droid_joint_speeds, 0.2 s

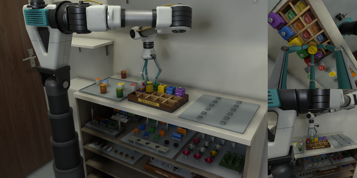R joints 88 62 -108 127 77 -76 -43, 453 -257 103, 0 0 -100, -34 94 0, 34, tips 0 -22 199, 20 12 199, -21 12 199. Torso joints 499. Base. Camera -755 -974 604, 77 53 -36, 55 -83 -4

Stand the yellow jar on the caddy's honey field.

[-0.12, -0.06, -0.13, -0.08, -0.18, 0.17, 0.03, 0.89, 0.000, 0.000, 0.000, 0.000, 0.000, 0.000, 0.000, 0.000, 0.000, -0.001, 0.000, 0.000, 0.00]
